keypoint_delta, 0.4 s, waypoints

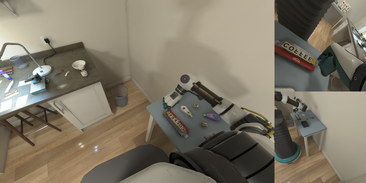R 208 609 359, 0 100 0, -86 0 -52, 0, tips 21 44 80, 16 53 126, 6 43 75, -10 40 66, -22 39 59. Base. Head -23 50. Camera 1519, 0 77 64, 100 0 0

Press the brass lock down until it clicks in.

R531449519500500500500500500t500500500i501495499m500500500r500500500l500500500 B500500500
